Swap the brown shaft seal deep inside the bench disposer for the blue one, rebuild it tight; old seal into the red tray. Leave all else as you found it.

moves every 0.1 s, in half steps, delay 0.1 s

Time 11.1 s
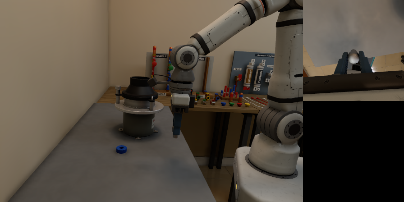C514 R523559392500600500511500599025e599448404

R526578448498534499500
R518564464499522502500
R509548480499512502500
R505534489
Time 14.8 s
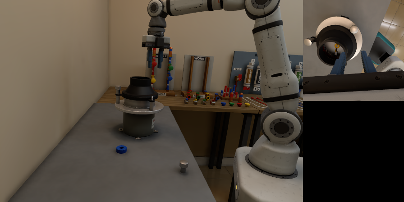C514 R502513468500600499593500537036e583452422

R491594530
R495588511
R500564500
R501542498
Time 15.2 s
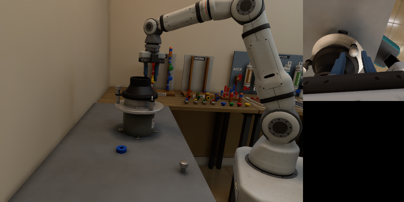C514 R500531476500600499595500530036e577456428

R501520498
hold
hold
R500500500500502500500
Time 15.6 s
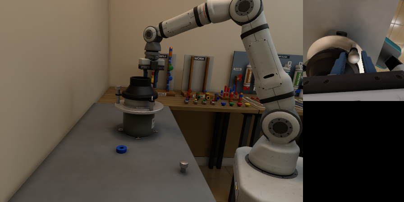C514 R500536476500600500595500531036e576456428

hold
hold
R502498501500500500464
R503498499
R503500499
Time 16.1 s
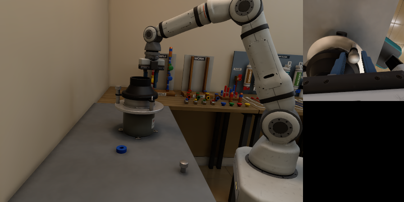C514 R500536476500600500595500530035e576456428

R503500499500492500500
R502500501500456500500
R502500501500416500500
R502500501500396500500
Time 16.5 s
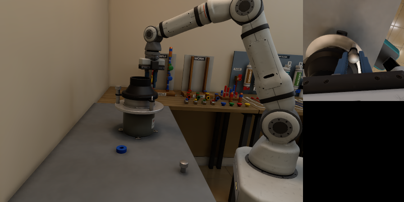C514 R500536476500600500591500542025e576456428

R502500501500400500500
R502500501500436500500
R502500501502474501500
hold
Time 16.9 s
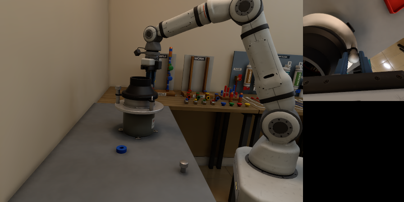C514 R500536476500600499548500588024e576456428

hold
R502500501500500500510
R502498501
hold
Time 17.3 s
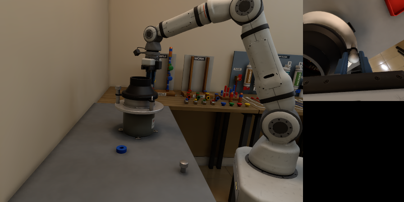C514 R500536476500600499546500589028e576456428

R503496499
R520500499
R539502503
R541500521
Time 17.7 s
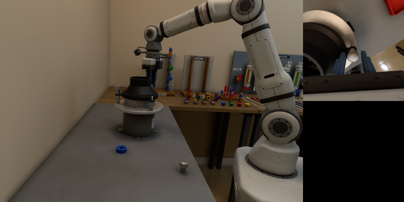C514 R502536476500600500546500589034e578455427

R532500546
R502500554
R474500538
R455502523
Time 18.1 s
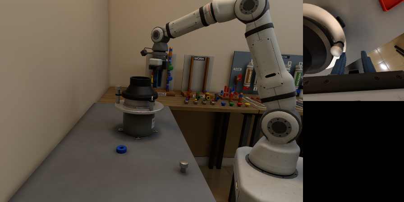C514 R508536482500600499545501589034e580455429

R452502511
R457500485
R468502459
R498502450
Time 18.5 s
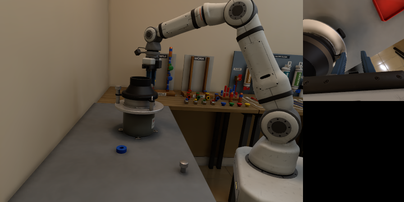C514 R499536485500600500546500589034e573458433

R528502459
R551502472
R553500490
R544500518
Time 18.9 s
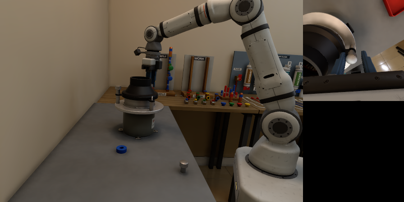C514 R502536477499600500546501589036e578455428

R533500544
R502500554
R474502538
R454502525
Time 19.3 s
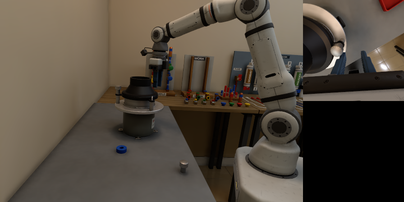C514 R508536482500600499545501589034e580455429

R452502511
R460500485
R469502460
R498502450
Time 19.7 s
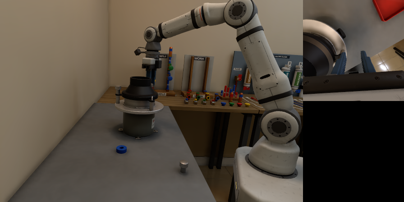C514 R499536485500600500546500589034e574458433

R529502457
R551502472
R552500492
R544500518
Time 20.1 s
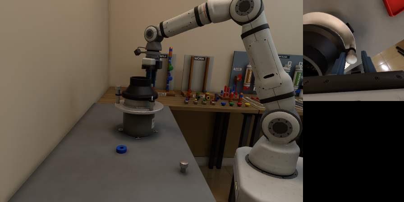C514 R503536476499600499546501589036e579454427

R535500545
R503500556
R474502538
R455502523
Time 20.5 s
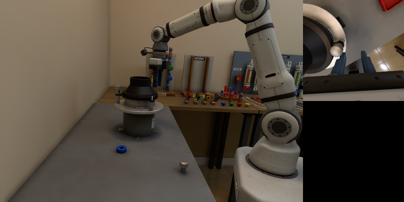C514 R508535482500600499545501589034e580455429

R453502512
R461502486
R470502458
R497502447
